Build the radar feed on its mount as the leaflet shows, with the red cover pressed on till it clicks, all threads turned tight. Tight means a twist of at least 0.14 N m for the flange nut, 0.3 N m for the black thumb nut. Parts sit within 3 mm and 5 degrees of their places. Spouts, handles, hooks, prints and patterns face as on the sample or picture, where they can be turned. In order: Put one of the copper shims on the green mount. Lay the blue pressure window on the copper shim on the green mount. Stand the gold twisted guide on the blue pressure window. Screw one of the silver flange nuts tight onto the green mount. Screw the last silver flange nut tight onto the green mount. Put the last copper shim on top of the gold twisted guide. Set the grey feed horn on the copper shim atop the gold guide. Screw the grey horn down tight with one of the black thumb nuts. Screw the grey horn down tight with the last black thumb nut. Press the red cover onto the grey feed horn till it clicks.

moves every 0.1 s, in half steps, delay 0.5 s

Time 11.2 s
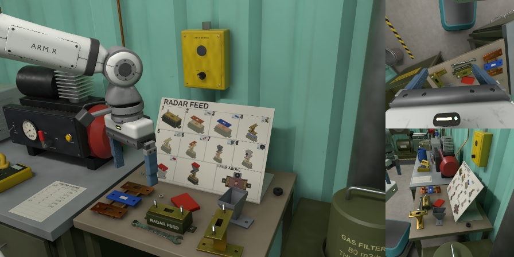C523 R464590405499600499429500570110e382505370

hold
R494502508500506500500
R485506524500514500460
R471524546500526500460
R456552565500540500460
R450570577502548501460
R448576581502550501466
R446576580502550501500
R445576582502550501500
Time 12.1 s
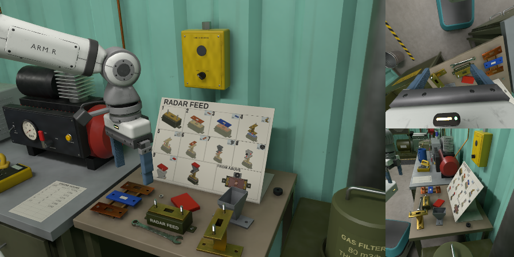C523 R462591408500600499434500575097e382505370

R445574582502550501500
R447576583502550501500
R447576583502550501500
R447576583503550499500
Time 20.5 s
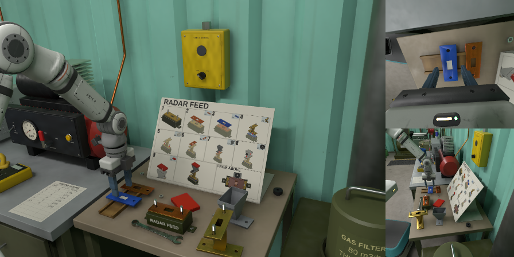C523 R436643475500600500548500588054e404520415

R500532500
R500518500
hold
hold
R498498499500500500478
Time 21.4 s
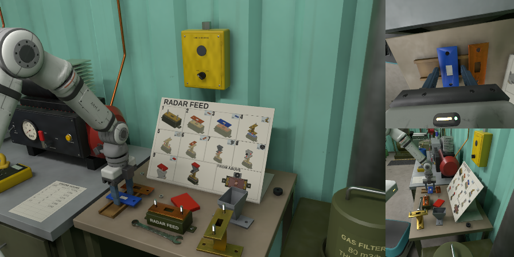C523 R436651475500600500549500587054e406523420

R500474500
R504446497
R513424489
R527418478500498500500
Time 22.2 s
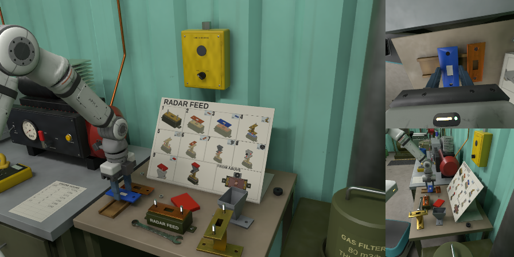C523 R436646474500600500549500587043e405521416

R588492436498496499500
R589492434
R589494434499498497500
R582496440499498497500
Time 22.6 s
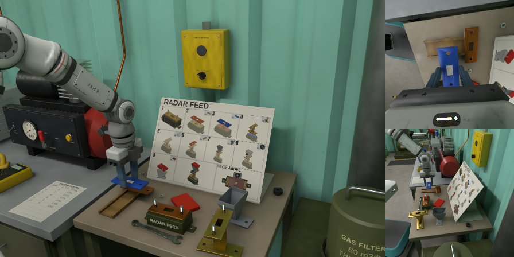C523 R446632467500600501548500588043e405516406

R558508459
R533518477
R514514491
hold
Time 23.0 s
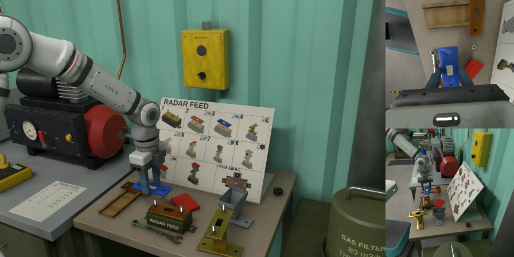C523 R465630453499600500546500589043e412516401

hold
hold
R485506508500498500500
R473514513
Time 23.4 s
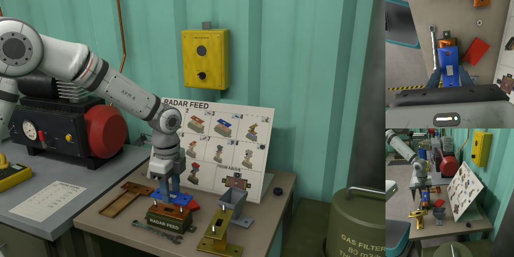C523 R478631444500600500545500589043e418518398

R476516510
R488518505
R497520501
R499522502
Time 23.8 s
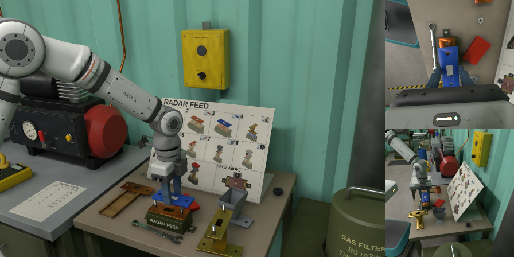C523 R479632443500600500545500589043e418518398

R500526500
R500528500
R500520500
hold
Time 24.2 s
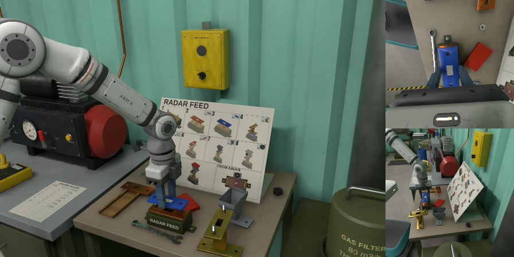C523 R475636445500600500544500590043e418518400

hold
R500498500500500500511
hold
hold
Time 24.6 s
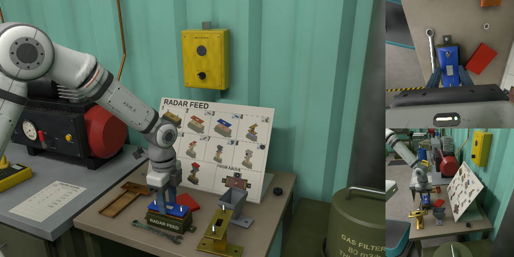C523 R475642445500600500544500590043e420520402

hold
R501496498
R505476496500492500500
R512456490500482500500
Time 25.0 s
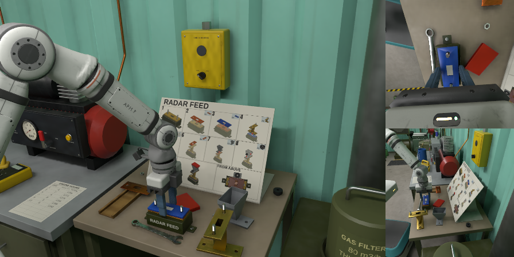C523 R475642445500600500544500590050e421521402

R526452477500464500500
R540462467500448500504
R548472462500436500500
R548478460498432499500
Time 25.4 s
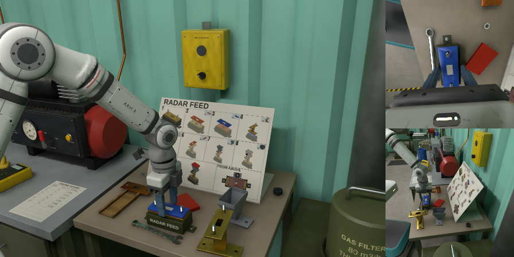C523 R475641445500600500544500590054e421521402

R549482458498430499500
R551482459500430500500
R551482459500430500500
R551480459499430497500
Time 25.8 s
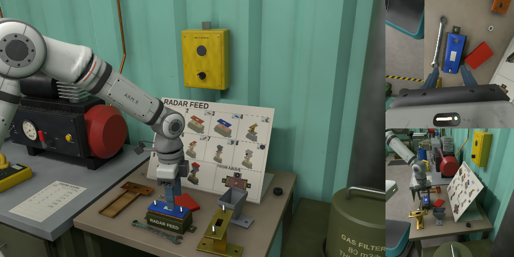C523 R481632440500600500515500599054e419518398

R549482458499430497500
R549482458498432499500
R549484458498432499500
R548488462498434499500
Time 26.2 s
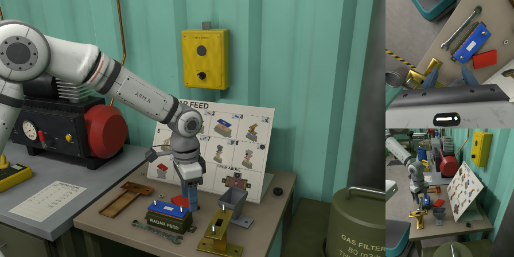C523 R492628432499600501464499593058e423519394

R536506471500450500500
R523524483500468500500
R510522494
hold
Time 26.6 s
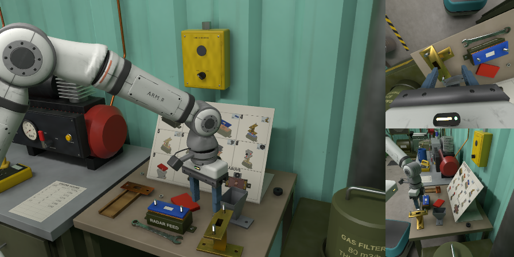C523 R503624423500600500423500564058e427520390

hold
hold
R496520498
R493540496
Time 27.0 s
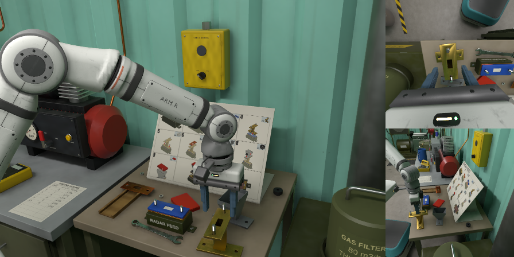C523 R510626417499600500407499536058e432523389

R495546497
R498538499
R500524500
hold
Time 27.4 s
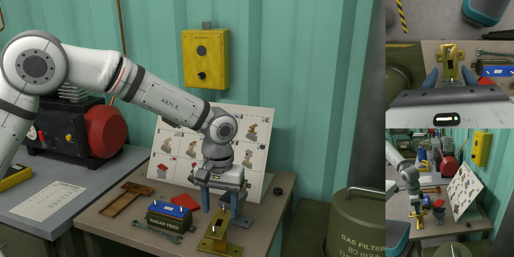C523 R510627417500600500407500536058e433523389

hold
R498498499500500500474
hold
hold
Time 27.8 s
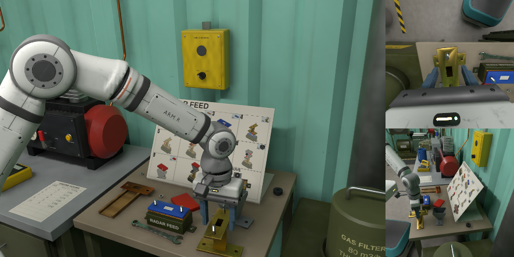C523 R509636417500600500407500536058e436526390

hold
hold
hold
R500496500
R500474500
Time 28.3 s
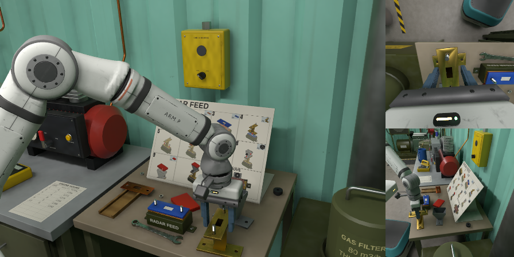C523 R509636417500600500407500536049e436526390

R499444502
R493414510501500498500
R479402523
R459416544501504498500
R441438564500506500500
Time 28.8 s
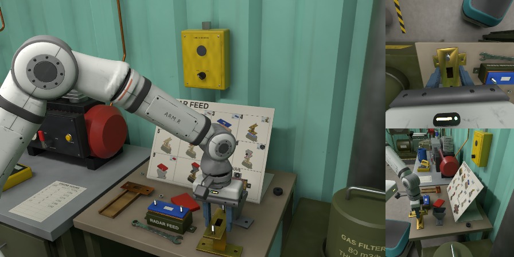C523 R508636417499600500407499536044e436526390

R431458574500506500500
R429466578500506500500
R426470579500506500500
R429472578502506501500
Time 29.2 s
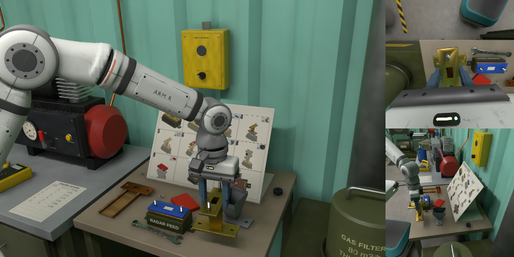C523 R506619420500600500407500536044e429521388

R436486570502506501500
R447502558
R467520537500502500500
R484528517
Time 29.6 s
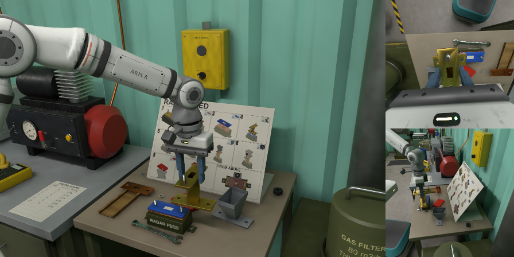C523 R491611436500600500409501541044e419516391

R495520504
hold
hold
hold
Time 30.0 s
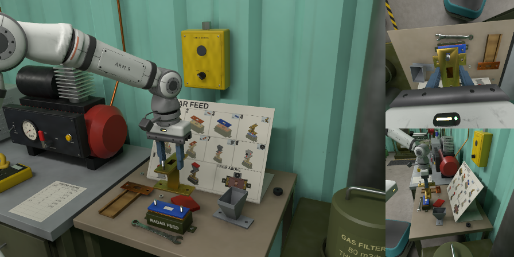C523 R479610450500600500410500544044e412515395

R501496498
hold
hold
R501496498
hold
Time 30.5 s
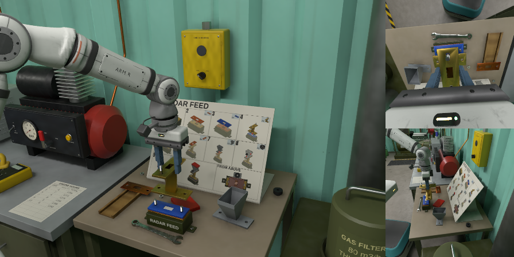C523 R478614451500600500410500544044e413515397

hold
R498496499
hold
R496498491
R487504477
R484508471
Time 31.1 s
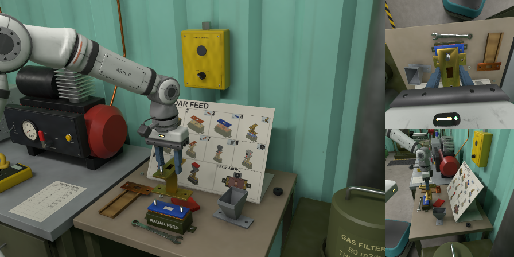C523 R478614451500600500410500544044e413515397

R485510474
R492512482
R496512491
R499516497
R500522500
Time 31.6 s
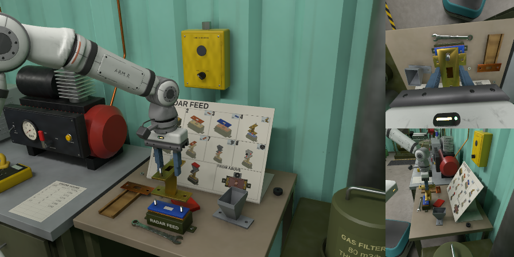C523 R477615449500600500410500544044e412515396

R498520499
R498508499
hold
hold
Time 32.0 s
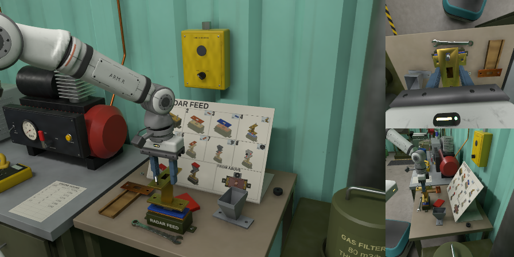C523 R475619445500600500410500544044e411514394

R500500500500500500514
hold
hold
hold
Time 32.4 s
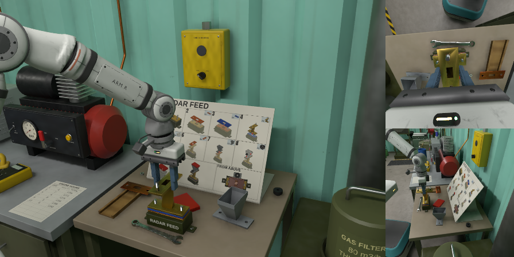C523 R475623445500600500410500544044e413515396

R498494499
R497470501
R491448504499504502500
R463456514491516509500
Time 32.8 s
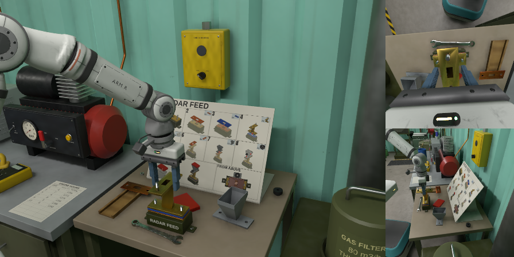C523 R475623445500600500410500544058e413515396

R436480531483528516468
R438510562476536519500
R456530587475540521500
R487540604479536518500
